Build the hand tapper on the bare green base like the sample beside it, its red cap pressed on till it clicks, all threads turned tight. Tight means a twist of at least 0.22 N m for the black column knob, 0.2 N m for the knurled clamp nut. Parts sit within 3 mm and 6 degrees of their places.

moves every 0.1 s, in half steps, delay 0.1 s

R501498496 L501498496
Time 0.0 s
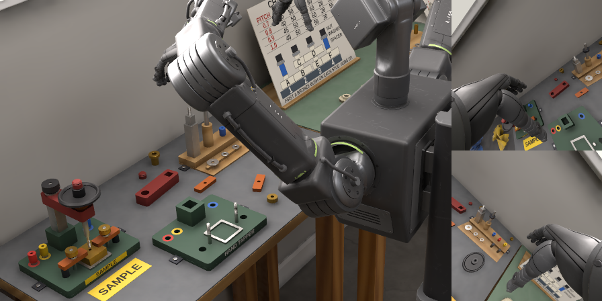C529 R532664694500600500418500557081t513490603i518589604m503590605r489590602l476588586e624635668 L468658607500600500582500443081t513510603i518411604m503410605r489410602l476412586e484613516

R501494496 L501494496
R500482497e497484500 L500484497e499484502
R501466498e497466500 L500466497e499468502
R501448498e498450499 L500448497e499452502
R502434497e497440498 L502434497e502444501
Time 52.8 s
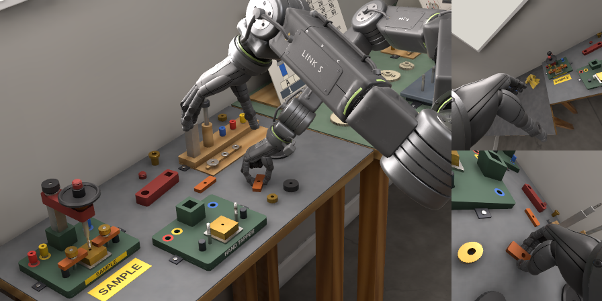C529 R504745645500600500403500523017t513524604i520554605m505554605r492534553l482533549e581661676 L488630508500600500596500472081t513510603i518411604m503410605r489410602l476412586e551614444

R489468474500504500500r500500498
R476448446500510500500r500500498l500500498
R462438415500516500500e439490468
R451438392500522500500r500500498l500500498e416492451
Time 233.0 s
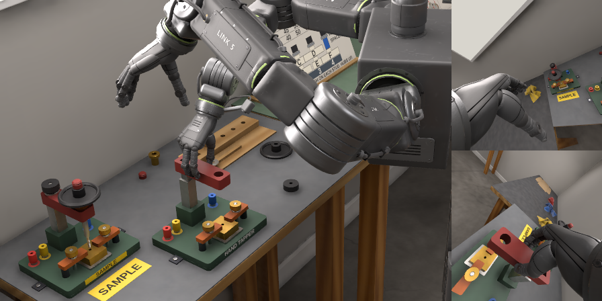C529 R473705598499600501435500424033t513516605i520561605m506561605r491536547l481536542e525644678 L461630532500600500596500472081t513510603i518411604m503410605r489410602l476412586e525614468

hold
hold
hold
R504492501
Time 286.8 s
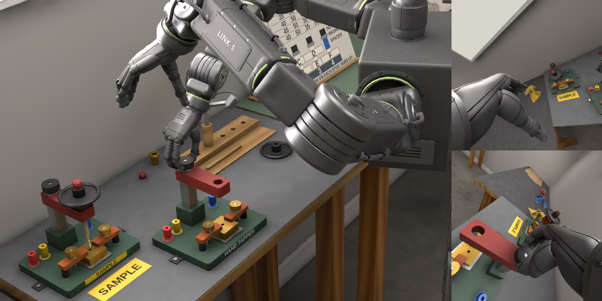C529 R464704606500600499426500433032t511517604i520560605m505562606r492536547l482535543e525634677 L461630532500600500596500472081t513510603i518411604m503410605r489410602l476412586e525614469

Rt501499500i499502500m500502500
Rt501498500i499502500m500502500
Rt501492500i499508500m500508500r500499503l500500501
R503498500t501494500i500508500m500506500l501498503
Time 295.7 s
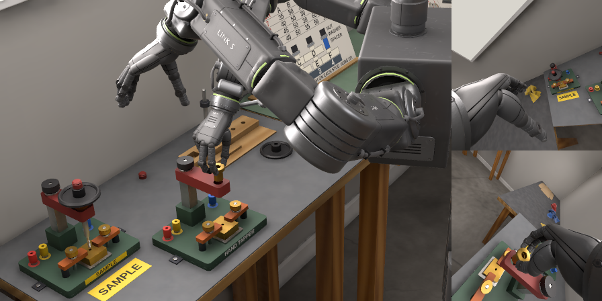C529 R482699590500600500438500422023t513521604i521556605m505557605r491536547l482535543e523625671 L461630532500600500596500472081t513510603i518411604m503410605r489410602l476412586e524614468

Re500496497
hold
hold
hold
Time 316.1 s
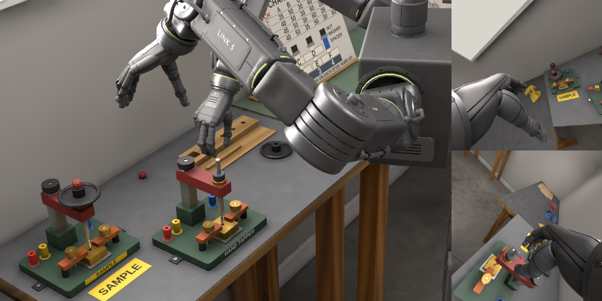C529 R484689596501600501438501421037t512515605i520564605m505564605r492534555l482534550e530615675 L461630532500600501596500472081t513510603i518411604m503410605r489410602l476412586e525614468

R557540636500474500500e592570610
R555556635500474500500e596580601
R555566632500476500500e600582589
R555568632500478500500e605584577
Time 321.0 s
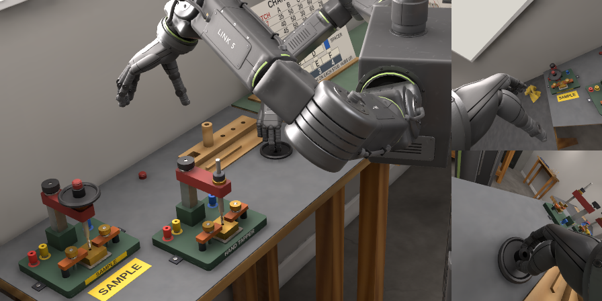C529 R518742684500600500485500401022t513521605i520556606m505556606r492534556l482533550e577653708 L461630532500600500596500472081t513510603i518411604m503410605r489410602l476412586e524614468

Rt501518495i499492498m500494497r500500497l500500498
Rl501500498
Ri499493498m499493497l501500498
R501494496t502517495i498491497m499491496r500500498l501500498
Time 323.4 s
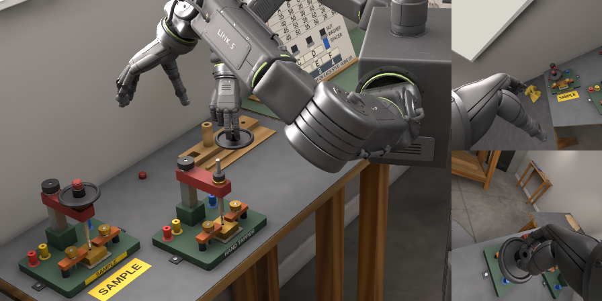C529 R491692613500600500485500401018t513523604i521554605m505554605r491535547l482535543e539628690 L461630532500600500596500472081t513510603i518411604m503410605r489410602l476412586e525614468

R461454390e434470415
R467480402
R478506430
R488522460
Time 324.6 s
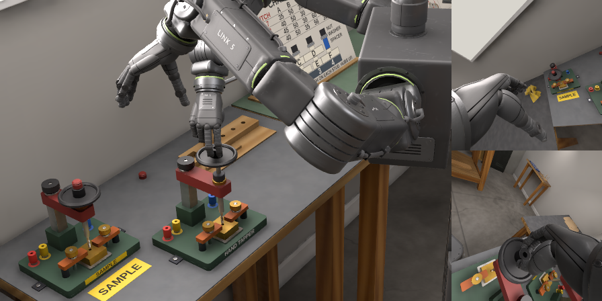C529 R482689590500600500485500401018t513523604i521554605m505554605r491535547l482535543e524624672 L461630532500600500596500472081t513510603i518411604m503410605r489410602l476412586e525614468

hold
hold
hold
R505498504
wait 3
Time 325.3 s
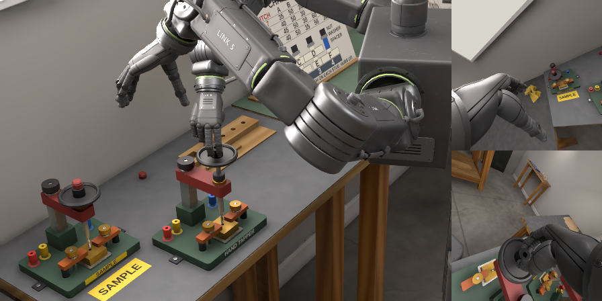C529 R482689590500600500485500401018t513523604i521554605m505554605r491535547l482535543e524624672 L461630532500600500596500472081t513510603i518411604m503410605r489410602l476412586e525614468

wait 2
R503500502
hold
R503504502
R503504502
R504506501
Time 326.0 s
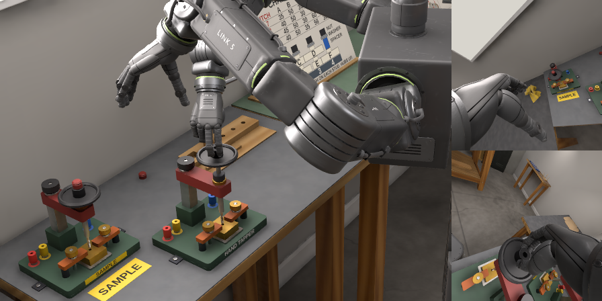C529 R482689591500600500485500401018t513523604i521554605m505554605r491535547l482535543e524625672 L461630532500600500596500472081t513510603i518411604m503410605r489410602l476412586e525614468

R504506501
R504510501
R503512502
R503514502
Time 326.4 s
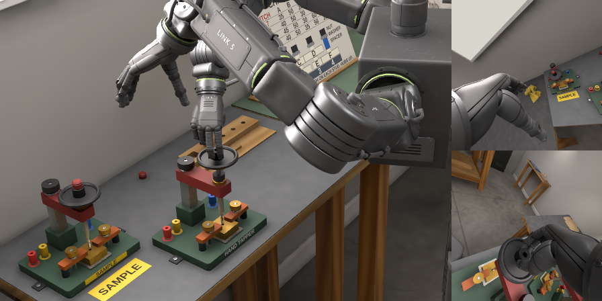C529 R482690591500600500485500401018t513523604i521554605m505554605r491535547l482535543e524625672 L461630532500600500596500472081t513510603i518411604m503410605r489410602l476412586e525614468

R503514502t504523492r500501499
R502514501
R502514501
R503514500
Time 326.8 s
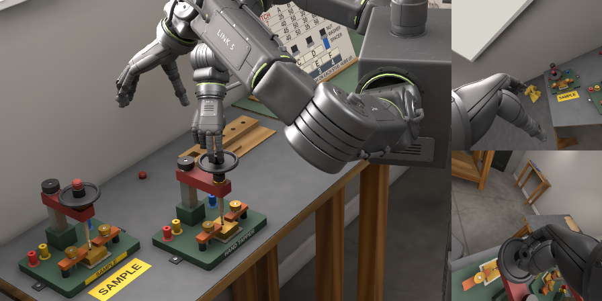C529 R482693591500600500485500401018t514523604i521554605m505554605r491536547l482535543e524627672 L461630532500600500596500472081t513510603i518411604m503410605r489410602l476412586e525614468

R504514501t501516495i497491497m500492497
R504514501
R503514502t501517495
R503514502
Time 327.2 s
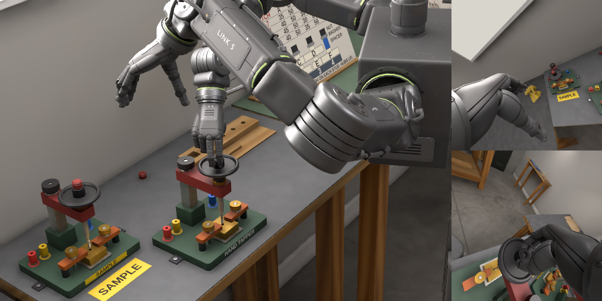C529 R482695591500600500485500401019t514523604i519555605m505554605r491536547l482535543e523628672 L461630532500600500596500472081t513510603i518411604m503410605r489410602l476412586e525614468

R503514502e497506498
R503514502e497504498
R502514501e497504498
hold
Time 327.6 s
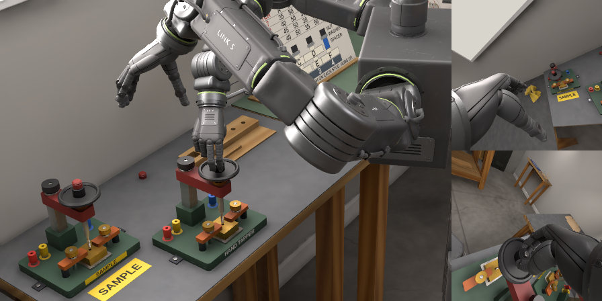C529 R482698591500600500485500401019t514523604i519555605m505554605r491536547l482535543e523629672 L461630532500600500596500472081t513510603i518411604m503410605r489410602l476412586e525614468

Rt500518494
hold
Rt501521493i499489497m500491496
Rt501523492i499488496m500489495
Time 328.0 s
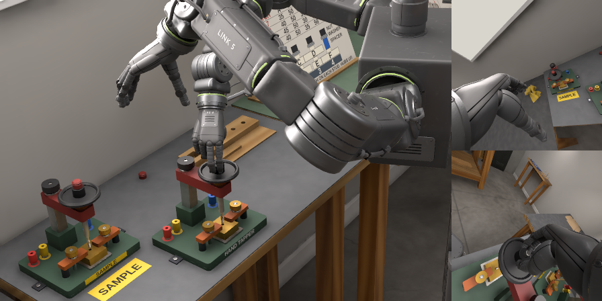C529 R482699591500600500485500401019t513523604i519555605m505554605r491536547l482535543e522629672 L461630532500600500596500472081t513510603i518411604m503410605r489410602l476412586e525614468

R504502501498500499500t501524491
Ri498488496
hold
R503500502
R502498501
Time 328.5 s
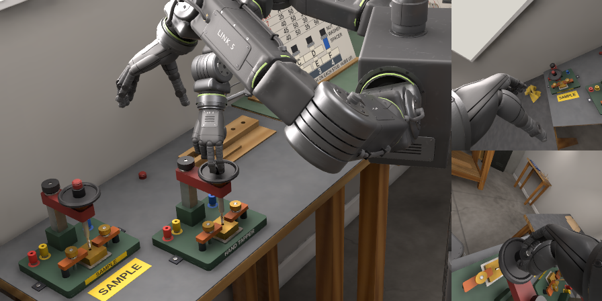C529 R482699590500600499485499401019t512523604i519554605m505554605r491536547l482535543e522629672 L461630532500600500596500472081t513510603i518411604m503410605r489410602l476412586e524614468

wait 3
Rt502514496i499493498m500493497
Rt500502500i500499500m500499500
Rt500499500i500501500m500501500
R503500502t500499500i500501500m500501500
Rt500499500i500502500m500502500
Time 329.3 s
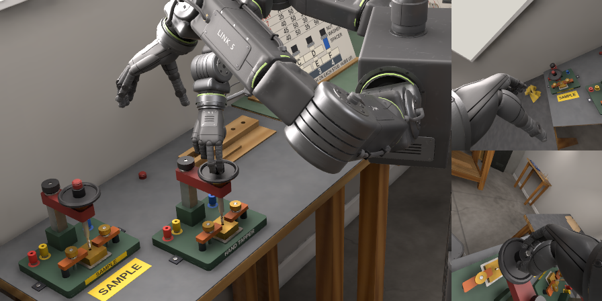C529 R482699590501600499485499401023t511521605i520556605m505556606r491536547l482535543e522630672 L461630532500600500596500472081t513510603i518411604m503410605r489410602l476412586e525614468

Rt500498500i500503500m500502500
Rt500494500i500507500m500507500r500499502l500500501
Rt501495500i500505500r500499503l500499503
Rt501497500m500504500r500498506l501498504
Rr500500504l501499504
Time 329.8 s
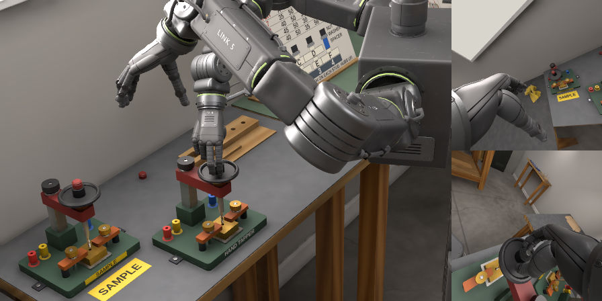C529 R482699591501600499485499401034t512516605i520562605m505563606r491535549l482534545e522630672 L461630532500600500596500472081t513510603i518411604m503410605r489410602l476412586e525614468

R504490501r500500502l500500503
R504470501r500500502l500500502
R497450510499504502500t500501500i500499500m500499500
R483442529499508502500r500500502l500500501
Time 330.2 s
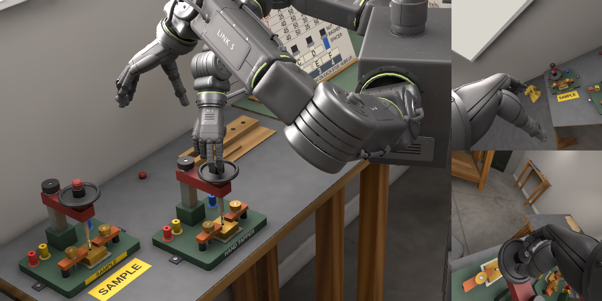C529 R482697591501600499485499401034t512516604i520562605m505563606r491534553l482533548e523629672 L461630532500600500596500472081t513510603i518411604m503410605r489410602l476412586e525614468

R468450551500518500500l500500501
R456472567500530500500r500500501e523482525
R449496577500542500500
R443516585502548501500r500499501l501500501
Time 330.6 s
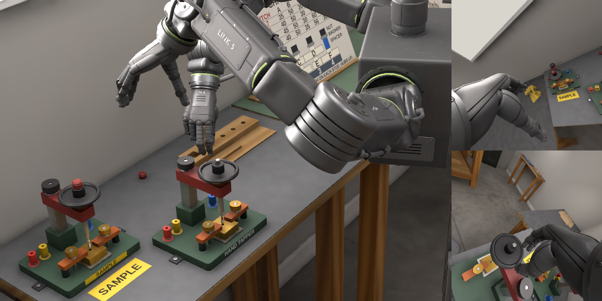C529 R477690598500600499475499403033t512517605i520562605m505562606r491534555l482533549e526626676 L461630532500600500596500472081t513510603i518411604m503410605r489410602l476412586e525614468

R440530592502552501500
R435536599502552501500
R432540602500552500500e509510514
R431540603500552500500e504510508
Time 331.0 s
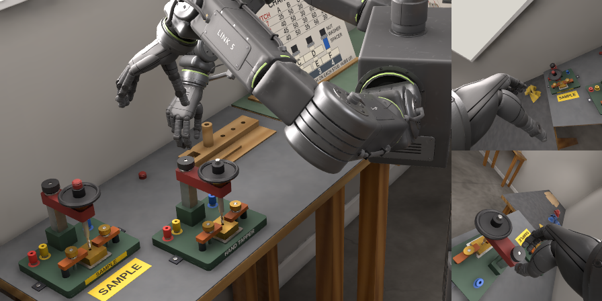C529 R467694612500600499449500414033t512517605i520562605m505562606r492533556l482533550e529625679 L461630532500600500596500472081t513510603i518411604m503410605r489410602l476412586e525614468

R431542603502552501500e500508503
R431540603502552501500e496512499
R431542603502552501500e492528501
R431542601502552501500e492536501
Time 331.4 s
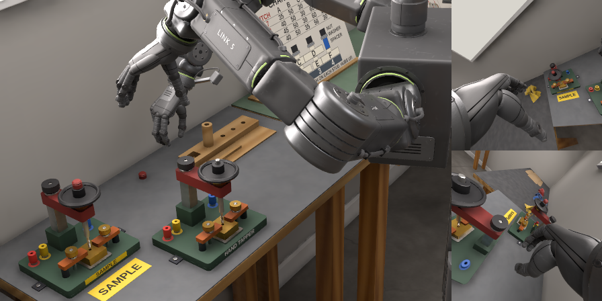C529 R455701628501600499427500432033t512517605i520562605m505562606r492533556l482533550e530627681 L461630532500600500596500472081t513510603i518411604m503410605r489410602l476412586e525614468

R432544599502552501500e488544499
R436544594502552501500e484550495
R440546588502552501500e482552491
R448548578502552501500e480552487
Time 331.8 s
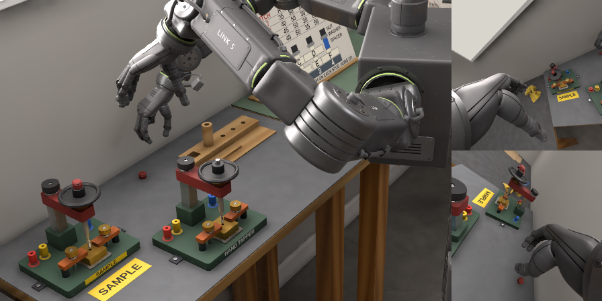C529 R444708644501600499411500455033t512517605i520562605m505562606r492533556l482533550e528633681 L461630532500600500596500472081t513510603i518411604m503410605r489410602l476412586e525614468

R453554572502550501500e477550480
R454562570502542501500
R456574564502532501500
R462586556502520501500
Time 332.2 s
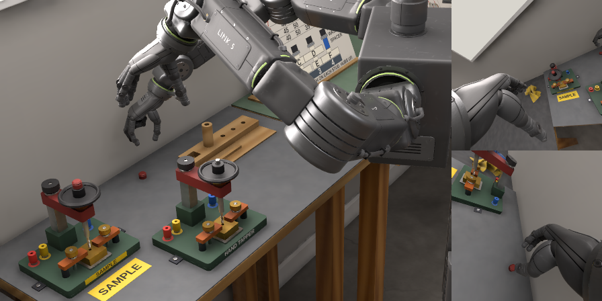C529 R436717656501600500402501479033t512517605i520562605m505562606r492533556l482533550e526641679 L461630532500600500596500472081t513510603i518411604m503410605r489410602l476412586e525614468

R472590544
R484580528
R493562515
R499540504
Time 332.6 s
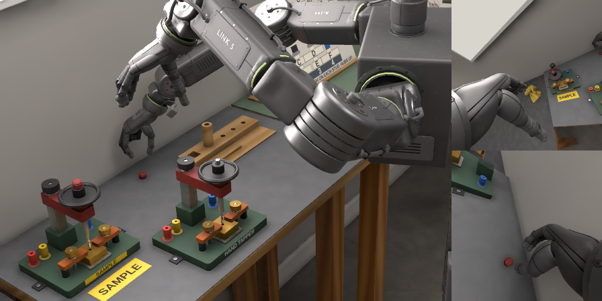C529 R431730663501600500401501486033t512517605i520562605m505562606r492533556l482533550e522654674 L460630532500600500596500472081t513510603i518411604m503410605r489410602l476412586e525614468

R502524501
R503514500
R503508500
hold
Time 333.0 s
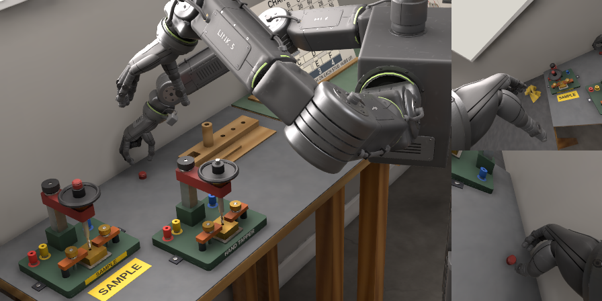C529 R431734663500600500401500486033t512517605i520562605m505562606r492533556l482533550e522660672 L461630532500600500596500472081t513510603i518411604m503410605r489410602l476412586e525614468

hold
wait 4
R504498498
hold
hold
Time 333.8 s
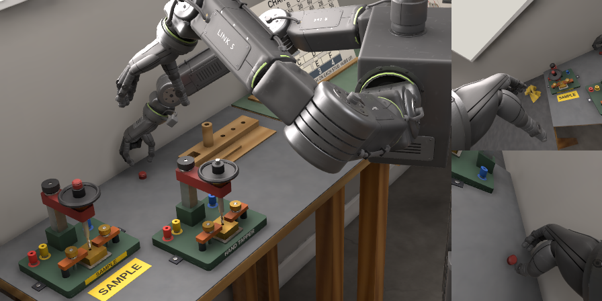C529 R431735663500600500401500486033t512517605i520562605m505562606r492533556l482533550e522660671 L461630532500600500596500472081t513510603i518411604m503410605r489410602l476412586e525614468

hold
R504524498t500501500i500499500m500499500
R504548498t501506499i500497499m500497499r500500499l500500499
R504560498t500502500i500498500m500497500r500501500l500499500
R503552500t500504499i500498499m500497499l500500499
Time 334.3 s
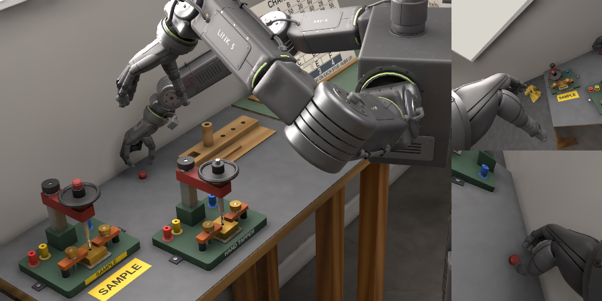C529 R431738663500600500401500485030t513518604i520560605m505561605r492533555l482533550e521662670 L461630532500600500596500472081t513510603i518411604m503410605r489410602l476412586e525614468

R504534501t501509498i500495499m500495498r500500498l500500498
Rt500502500i500499500m500499500r500499500l501500500
Rt500506499i500498500m500497500r500500499l500500499
Rt499497501i500502501m500501501r500500501l500500501
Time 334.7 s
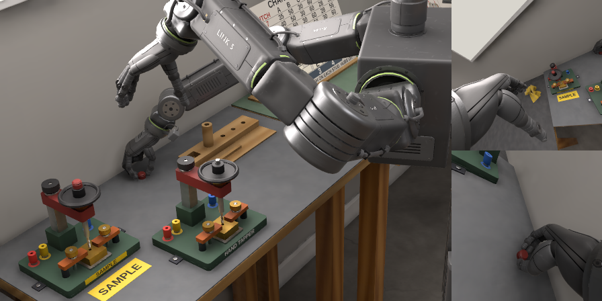C529 R431745663500600500401500486019t513525603i520556604m505556604r492534554l482533549e521669666 L461630532500600500596500472081t513510603i518411604m503410605r489410602l476412586e525614468

Rt500504500i500498500m500498500r500501500l500501500
Rt500500501i500497500m500497500r500500501l500500501
Rt500502501m500496501
Rt500497501i500497501m500496501
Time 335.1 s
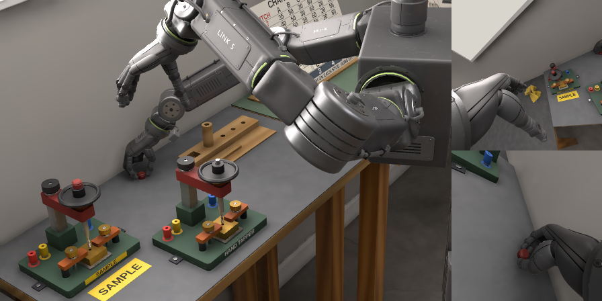C529 R431745663500600500401500486017t513526604i520556605m505555605r492534555l482533549e521669665 L461630532500600500596500472081t513510603i518411604m503410605r489410602l476412586e525614468

Ri500496500m500501500
Ri500495500
hold
Rt500509498i500498499m500495499r500500499
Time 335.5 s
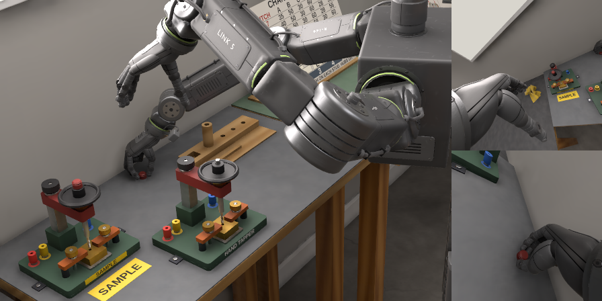C529 R431745663500600500401500486018t513523605i520552605m505554605r492534555l482533550e521669666 L461630532500600500596500472081t513510603i518411604m503410605r489410602l476412586e525614468

Rt501514496i499497498m500492498r500500497l501500498
R504494498t501510498i499497499m500494499
R508470493t501509498i499495499
R513440483t501510497i499493498m500495498r500500498l501500498e502432540
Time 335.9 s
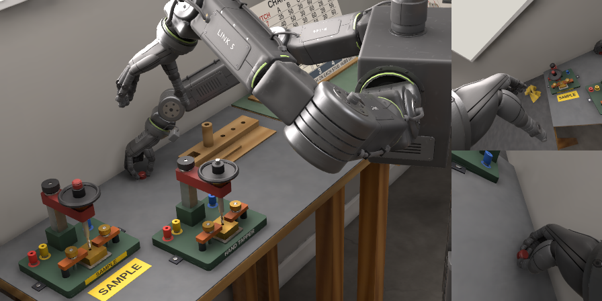C529 R431745663500600500401500486014t512526604i520552605m505552605r492534553l482533548e521669666 L461630532500600500596500472081t513510603i518411604m503410605r489410602l476412586e525614468

R532416461t501512496m500494497r500500498e509392557
R551404440500498500500t502514495i499492497m499493497r500500498l500500498e515380559
R567406423t502516495i499492497r500500498l500500498e528398559
R574408410t502517494i498491497m499492497r500500498e532422554
